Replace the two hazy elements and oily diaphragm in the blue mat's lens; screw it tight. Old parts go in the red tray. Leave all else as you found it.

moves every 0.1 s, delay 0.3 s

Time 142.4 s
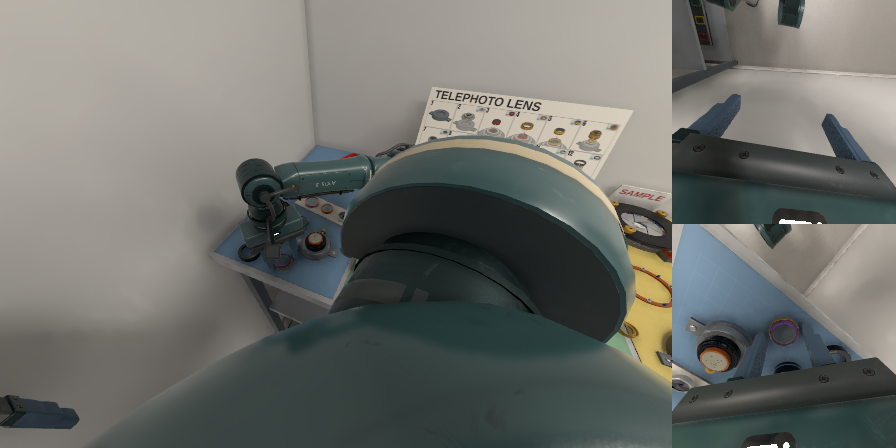C547 R468608324500600500412500453049e537567351 L411589241499600500446500416110e388548171 E442547

R539493523499516499500
R533503518499515499500
R520507511500512500500
R508504505
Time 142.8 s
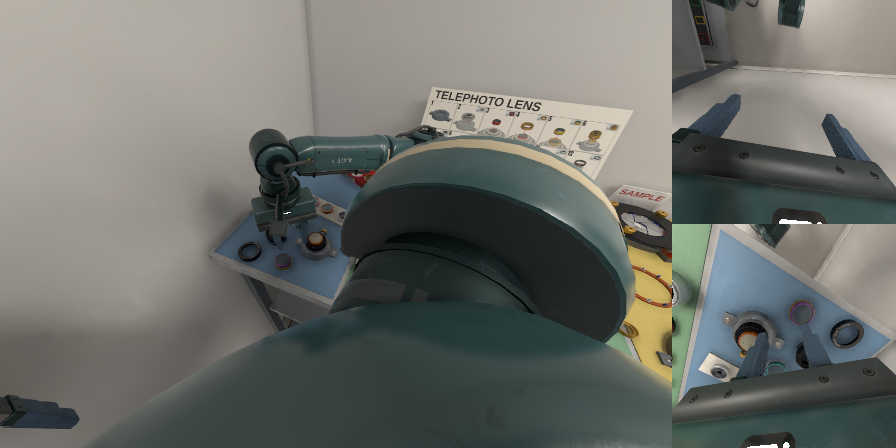C547 R478598329499600500405500469043e549556352 L411589241499600500446500416110e388548171 E442547

hold
hold
R500506500
R500512500
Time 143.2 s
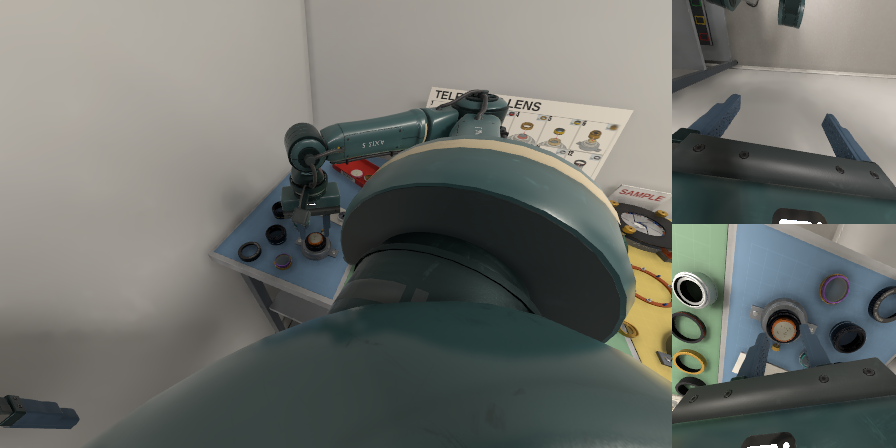C547 R487599335500600500401500486043e561542349 L411589241499600500446500416110e388548171 E442547

R500511500
R500506500
R500503500
R500501500500500500460
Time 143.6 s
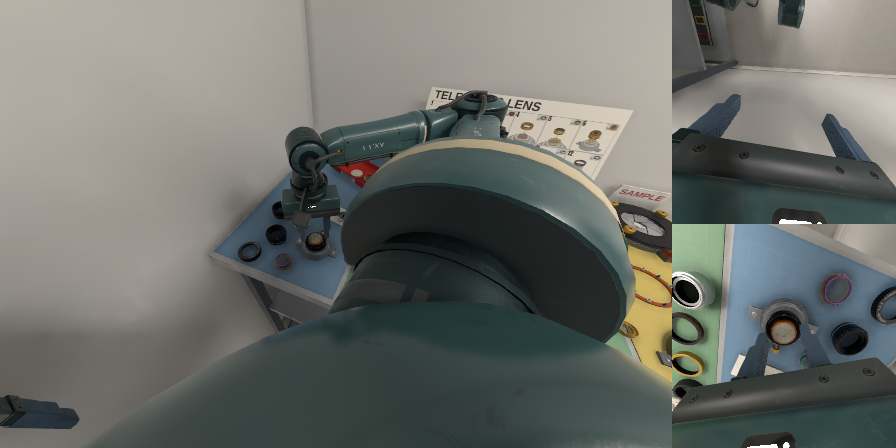C547 R487602335500600500401500486043e561542349 L411589241499600500446500416110e388548171 E442547

R500501500500500500460
R500501500500500499462
hold
hold
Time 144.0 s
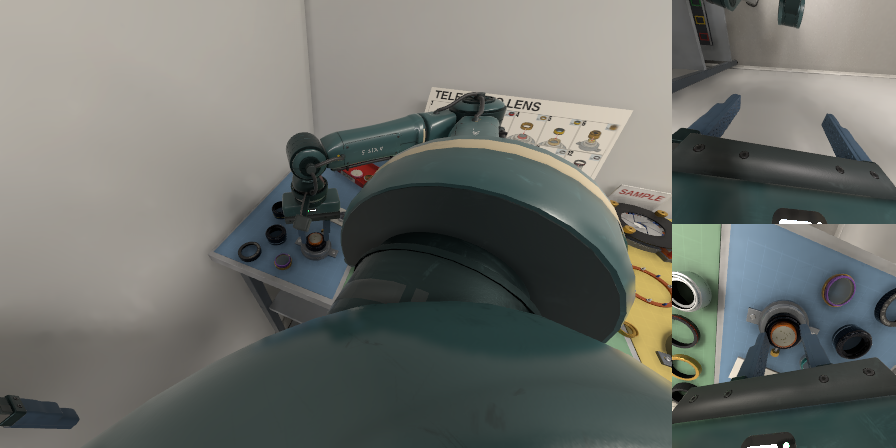C547 R487603335500600500401500486038e561543349 L411589241499600500446500416110e388548172 E442547

R500500500
R500498500
R500493500
R501490503
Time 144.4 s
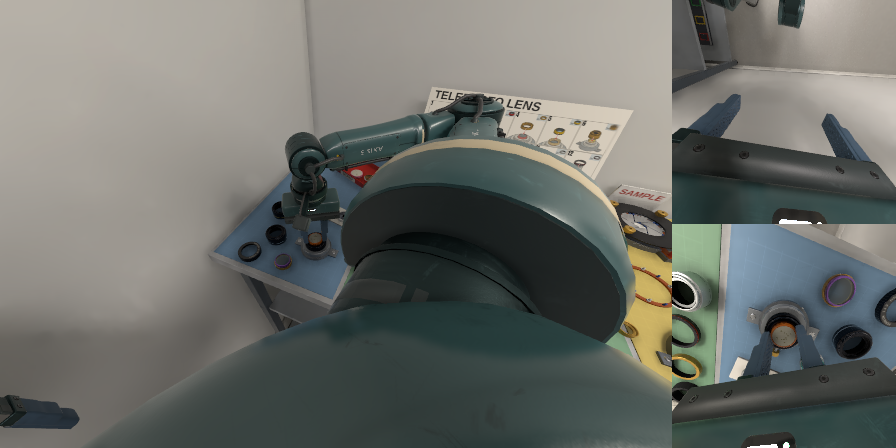C547 R487603335500600500401500486032e561543350 L411589241499600500446500416110e388548171 E442547

R505491517500502500500
R510494534500505500500
R513497547500506500500
R515499554500506500500
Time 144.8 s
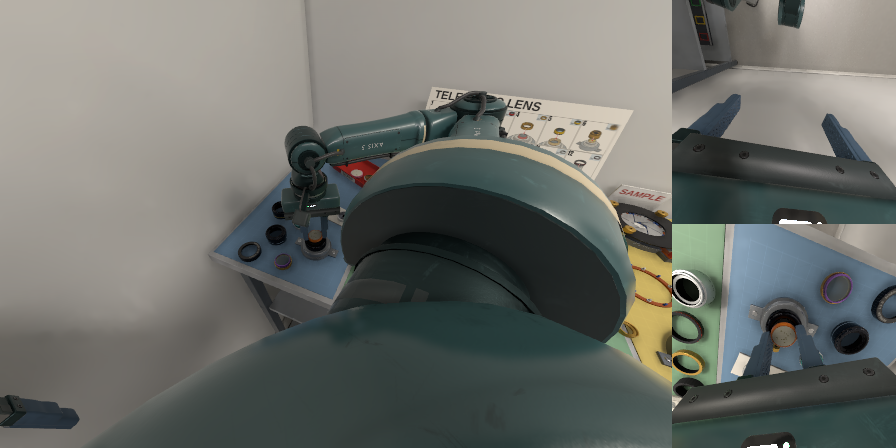C547 R488600336500600500401500486032e561542349 L411589241499600500446500416110e388548171 E442547

R516500556501506500500
R516501557501506500500
R516502557501506500500
R516502556501506500500
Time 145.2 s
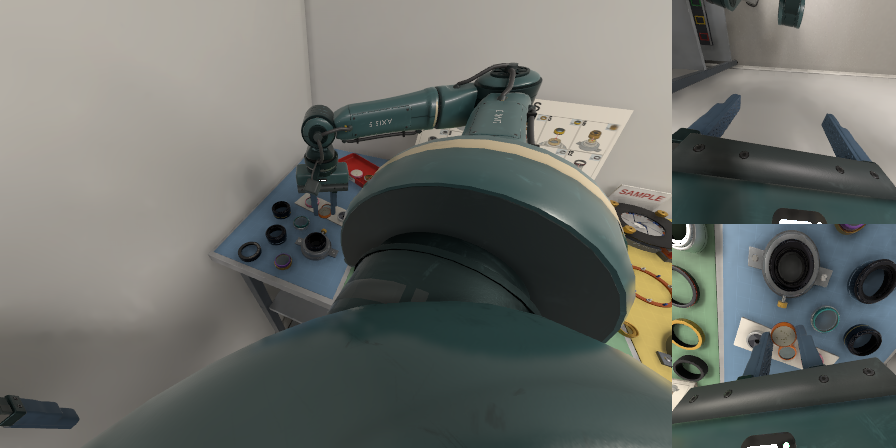C547 R493599356500600499400500494032e566532346 L411589241499600500446500416110e388548171 E442547

R515502556501506500500
R515502556501506500500
R515503556501506499500
R515503557501505499500
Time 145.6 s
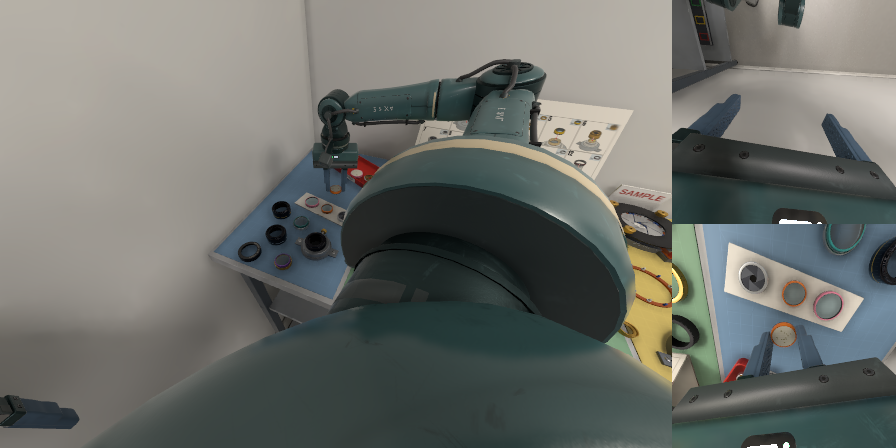C547 R501600380500600500400500503032e567531346 L411589241499600500446500416110e388548171 E442547

R515504557501505500500
R514505555501506500500
R512506545501506499500
R508506533501506499500
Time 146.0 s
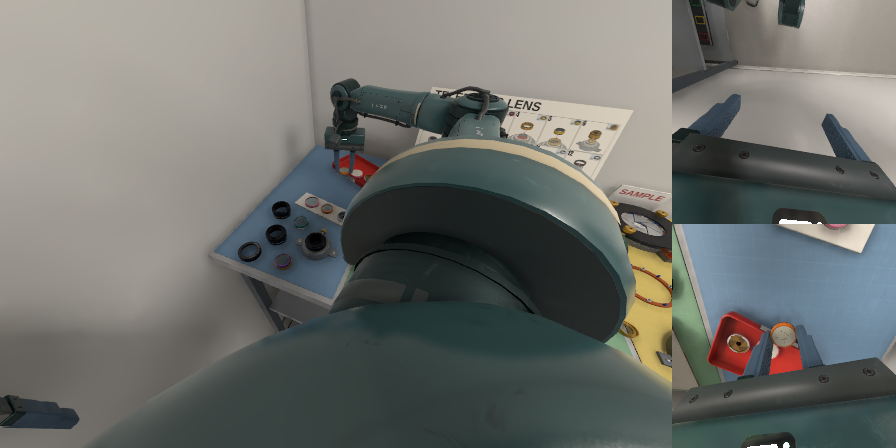C547 R508601405500600500401500512032e561542349 L411589241499600500446500416110e388548171 E442547

R504503518
hold
hold
hold
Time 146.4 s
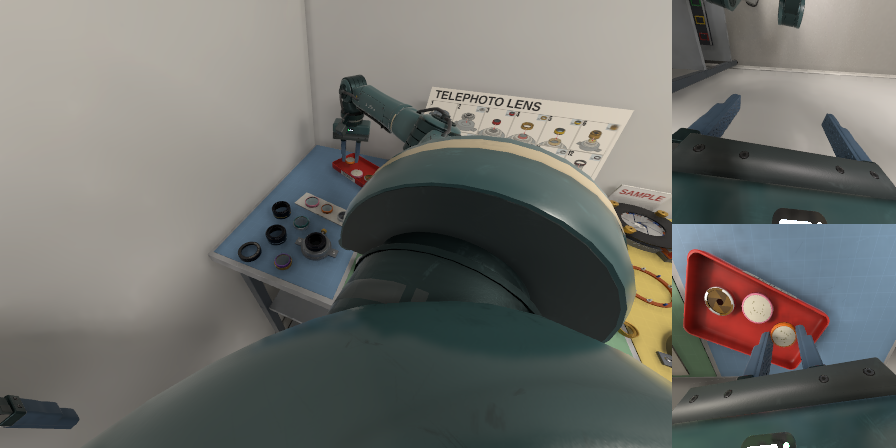C547 R513603421500600500402500520032e547552354 L411589241499600500446500416110e388548171 E442547

hold
hold
hold
R499500500
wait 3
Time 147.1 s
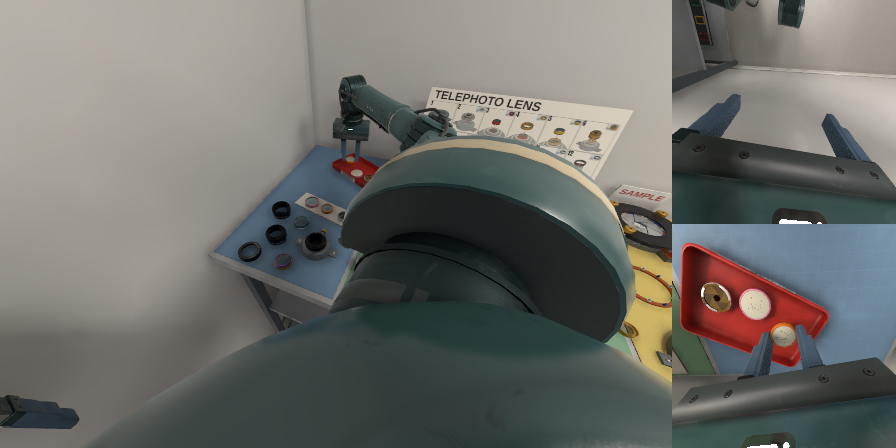C547 R513603422500600500402500520032e545553354 L411589241499600500446500416110e388548171 E442547

R500506500
R500513500499500500500
R500515500
R500511500
R500507500
